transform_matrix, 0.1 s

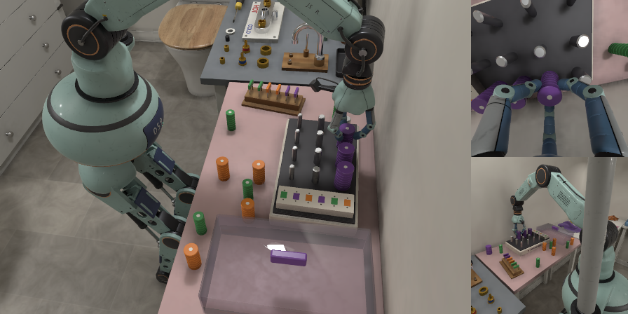R 592 -67 107, -1 -1 -100, 71 71 -1, 30, tips 0 -23 146, 20 11 146, -20 11 146. Base. Camera 499 -810 814, -17 65 -74, 98 18 -7
matrix: -0.709 0.705 -0.008 0.592 0.705 0.709 -0.006 -0.067 0.001 -0.010 -1.000 0.107; gripper: 0.030; thumb: 0.000 -0.023 0.146; index: 0.020 0.011 0.146; middle: -0.020 0.011 0.146
base: 0.000 0.000 0.000

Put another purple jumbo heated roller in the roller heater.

matrix: -0.709 0.705 -0.006 0.591 0.705 0.709 -0.006 -0.068 0.000 -0.008 -1.000 0.101; gripper: 0.015; thumb: 0.000 -0.013 0.142; index: 0.008 0.004 0.140; middle: -0.007 0.004 0.140
